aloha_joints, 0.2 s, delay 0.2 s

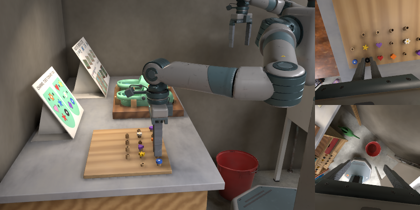R joints 99 33 -78 115 -76 102 -96, 507 -124 248, 0 0 -100, 0 -100 0, 128. L joints 105 133 -102 105 -100 91 -148, 103 758 36, 0 0 -100, 86 -51 0, 18. Torso joints 651. Base. Camera -581 1276 501, 75 -57 -34, -60 -80 0
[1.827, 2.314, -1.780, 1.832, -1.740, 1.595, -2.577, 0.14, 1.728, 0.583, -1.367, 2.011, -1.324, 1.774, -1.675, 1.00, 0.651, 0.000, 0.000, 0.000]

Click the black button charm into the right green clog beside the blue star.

[1.820, 2.273, -1.710, 1.944, -1.717, 1.675, -2.438, 0.00, 1.728, 0.583, -1.367, 2.010, -1.324, 1.774, -1.676, 1.00, 0.651, 0.000, 0.000, 0.000]
